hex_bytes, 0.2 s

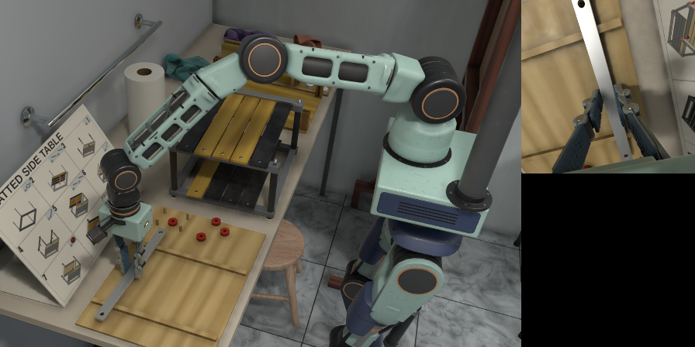R -227 1009 886, 0 100 0, -94 0 34, 21. Camera 1049, 4 63 78, 100 -7 0

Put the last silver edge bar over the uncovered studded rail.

8007FE769800800800E4D
